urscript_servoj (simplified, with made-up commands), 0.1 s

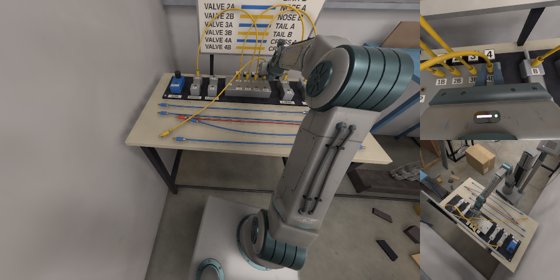R joints 1 25 7 88 3 19 -8, 754 59 81, 74 11 -66, 15 -99 0, 13. Torso joints 251. Base. Camera -4 168 454, 59 14 -79, 24 -97 0
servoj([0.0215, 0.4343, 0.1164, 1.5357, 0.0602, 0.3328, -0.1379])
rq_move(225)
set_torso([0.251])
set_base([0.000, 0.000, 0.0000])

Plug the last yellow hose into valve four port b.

servoj([0.0208, 0.4450, 0.1159, 1.5375, 0.0597, 0.3316, -0.1376])
rq_move(254)
set_base([0.000, 0.000, 0.0001])
